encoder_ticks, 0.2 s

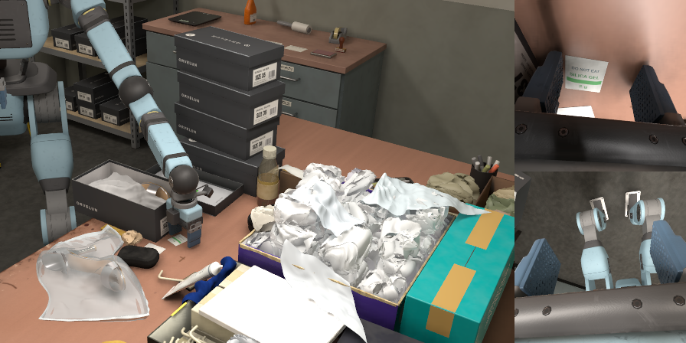R joints 75 11 -78 98 -103 101 -95, 509 45 348, 0 0 -100, 0 -100 0, 94. L joints 46 23 -14 32 27 -78 108, 715 541 18, -1 0 -100, 86 51 -1, 70. Torso joints 387. Camera 2137 364 963, -86 23 -46, 23 97 4
2901,2172,1163,3168,871,3198,963,94,2568,2313,1883,2409,2357,1162,3275,70,387

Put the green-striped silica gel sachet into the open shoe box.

2901,2172,1163,3168,870,3198,963,94,2568,2311,1884,2397,2357,1171,3271,70,387
